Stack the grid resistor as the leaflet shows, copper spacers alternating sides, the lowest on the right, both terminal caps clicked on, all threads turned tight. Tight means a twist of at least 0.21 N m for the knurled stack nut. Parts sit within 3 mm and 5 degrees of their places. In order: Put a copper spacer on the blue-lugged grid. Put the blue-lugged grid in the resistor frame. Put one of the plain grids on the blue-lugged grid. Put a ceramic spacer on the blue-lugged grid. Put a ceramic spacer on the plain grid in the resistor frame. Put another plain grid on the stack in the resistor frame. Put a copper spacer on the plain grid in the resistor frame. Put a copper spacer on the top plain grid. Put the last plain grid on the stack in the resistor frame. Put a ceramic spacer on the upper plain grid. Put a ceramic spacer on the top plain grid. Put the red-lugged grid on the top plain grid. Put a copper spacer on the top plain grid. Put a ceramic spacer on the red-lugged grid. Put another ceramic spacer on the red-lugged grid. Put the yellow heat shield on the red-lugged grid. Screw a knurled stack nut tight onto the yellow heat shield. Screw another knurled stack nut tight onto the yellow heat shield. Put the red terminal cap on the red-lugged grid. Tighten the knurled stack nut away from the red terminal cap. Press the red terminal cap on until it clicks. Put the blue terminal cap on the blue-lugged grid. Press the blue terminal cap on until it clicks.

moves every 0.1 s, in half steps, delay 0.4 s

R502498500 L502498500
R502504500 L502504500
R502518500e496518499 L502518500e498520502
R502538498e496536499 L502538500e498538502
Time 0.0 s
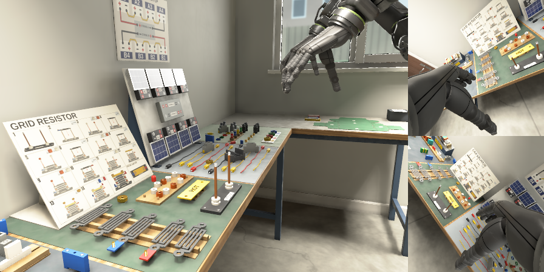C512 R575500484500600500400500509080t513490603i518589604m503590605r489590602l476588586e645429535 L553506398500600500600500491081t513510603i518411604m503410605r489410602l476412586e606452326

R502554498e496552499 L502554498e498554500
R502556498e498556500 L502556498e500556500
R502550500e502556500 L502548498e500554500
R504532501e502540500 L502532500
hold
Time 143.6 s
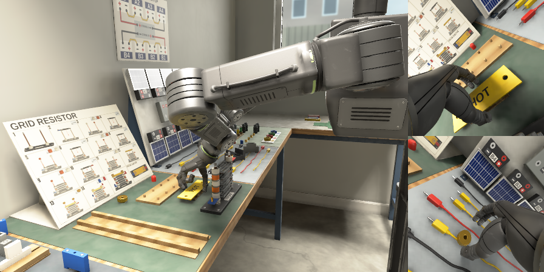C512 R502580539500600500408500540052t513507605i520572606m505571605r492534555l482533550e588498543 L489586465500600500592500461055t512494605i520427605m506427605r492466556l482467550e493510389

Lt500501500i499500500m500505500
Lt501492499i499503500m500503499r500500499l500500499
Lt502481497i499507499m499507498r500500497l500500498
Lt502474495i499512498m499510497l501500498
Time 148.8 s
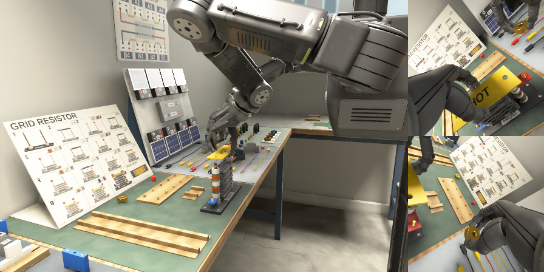C512 R511553497499600500400499490021t513521604i520553605m505555605r492535548l482535543e592487544 L512554456500600500592500461041t512488604i519435605m505435606r491465547l482465542e497469394

hold
hold
Lr500499500l501501502
hold
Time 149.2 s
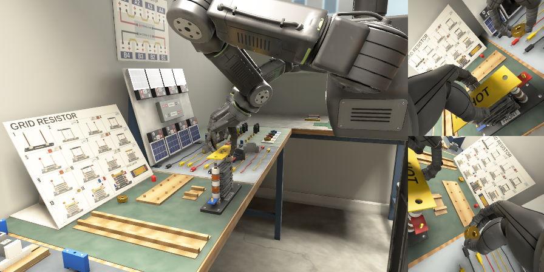C512 R512553495499600500401499488021t513521604i520553605m505555605r492535548l482535543e591486544 L512554456500600500592500461041t512488604i519435605m505435606r491465547l482465542e497469394

Ll501501502
Ll501502502
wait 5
L499504496
L497508493
L497512493
L499512496
L500516498
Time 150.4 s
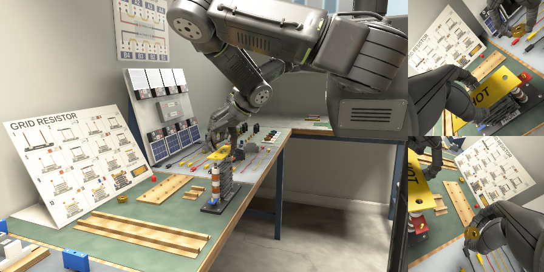C512 R512553495499600499401499488021t513521604i520553605m505555605r492535548l482535543e591486544 L512554456500600500592500461041t512488604i519435605m505435606r492464547l483468545e497469394

L502520498
L503526497
L501528496
L500520498
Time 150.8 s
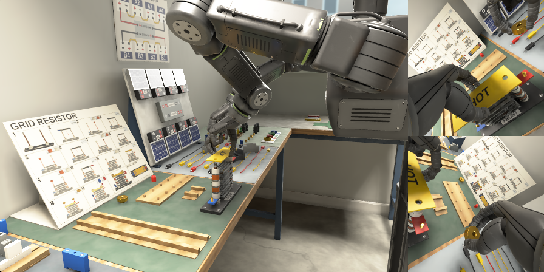C512 R512553495499600499401499488021t513521604i520553605m505555605r492535548l482535543e591486544 L511556455500600500592500461041t512488604i519435605m505435606r492464547l483468545e496470394

hold
hold
hold
Lt501487498i499507499m500506499
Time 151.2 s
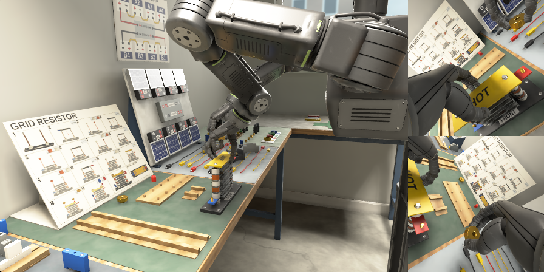C512 R512553495499600499401499488021t513521604i520553605m505555605r492535548l482535543e591486544 L511560455500600500592500461041t512488604i519435605m505435606r492464547l483468545e496473396

Lt500501500i500501500m500501500
Li500499500m500499500
L501498496t500501500i500498500m500498500
Rt500517495m500490496r500501499 L501484496t500501500i500497500m500497500e502486498
R501498494 L495470497t500502500i500497500m500497500e504474491
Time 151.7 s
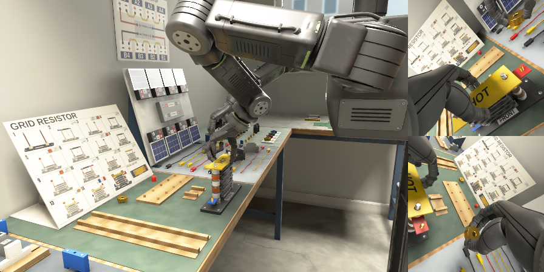C512 R512553495499600499401499488021t513521604i520553605m505555605r492535548l482535543e591486544 L511561455500600500592500461041t512489604i519435605m506435606r492464547l483468545e496474396

R504498480504500501500 L472456496t500507500i500492500m500493500r500502502l500500501e502464474
R508498463506500501500 L444454496t501506500i500494500r500501502l500500503e498466454
R512496435510500502500 L407462494t501503500r500502506l500500502e493474439
R517496414512500503500 L383478491e489490438
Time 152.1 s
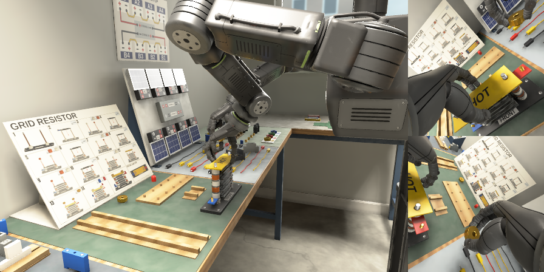C512 R512553495499600499401499488021t513521604i520553605m505555605r492535547l482535543e591486544 L511561455500600500592500461046t512491604i519433606m506432606r492464547l483468545e496474396

R519496402512500503500 L369506490r500500503l500500501e485510446
R519496402511500504500 L367530490r500500502e482534459
R516496417509500504500 L369550492r500500502e477566466
R514496437507500504500 L371560492l500499501e476578468
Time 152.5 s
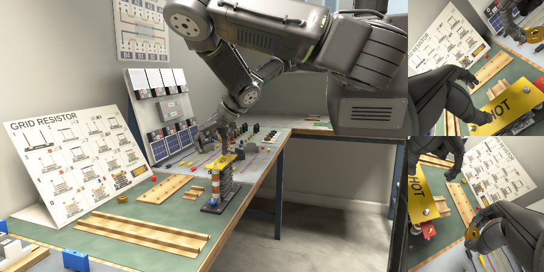C512 R513552490499600502401499488021t513521604i520553605m505555605r492536547l482535543e588486543 L504554455500600500592500461058t513496605i519426606m506426606r492465550l482468548e495468390

R508496461 L371564492e478592471
L371566491
L371566491l500500501
L373564491
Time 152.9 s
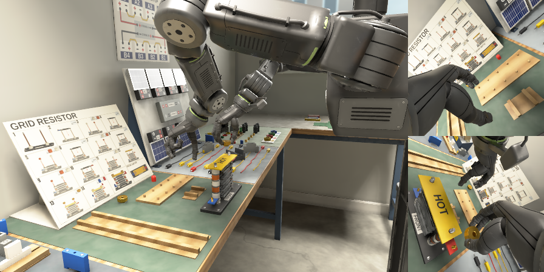C512 R515552474497600509401498488021t513521604i520553605m505555605r492536547l482535543e574486538 L479558455501600500592499461058t513496605i519426606m506426606r492466555l482468549e493472382

L375562493e500582518
L383560493e504580529
L403550493
L428536495
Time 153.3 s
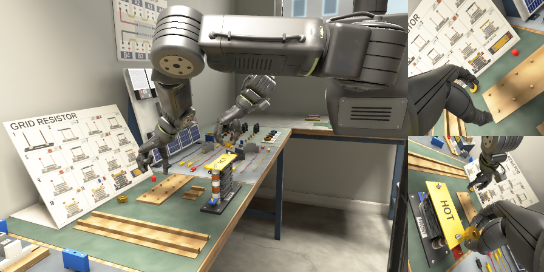C512 R516552470496599510401497488021t513521604i520553605m505555605r492536547l482535543e569486536 L458569454501600500592499461058t513496605i519426606m506426606r492466555l482468550e490485379

L460522497
hold
hold
hold
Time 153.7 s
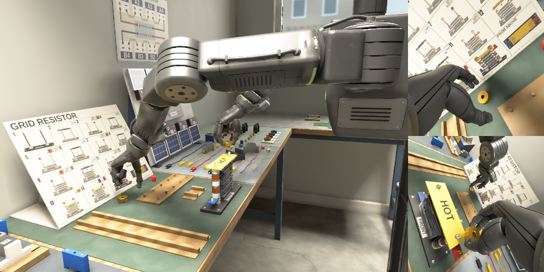C512 R516552471496599510401497488021t513521604i520553605m505555605r492536547l482535543e570486536 L439578453501600500592499461058t513496605i519426606m506426606r492466555l482468550e490497383

L502500498
hold
hold
Rt502517495i498493498
R502500500 L504498499
